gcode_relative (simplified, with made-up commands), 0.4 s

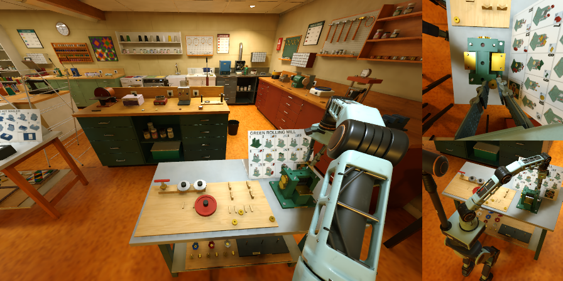R 593 -304 219, 0 1 -100, 90 44 1, 22. Base. Camera 9 142 678, 84 8 -54, 9 -100 0

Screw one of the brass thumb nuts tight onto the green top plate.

G91 G1 X1.0 Y-2.0 Z-3.0 A0.0 B0.0 C0.0 S14.8
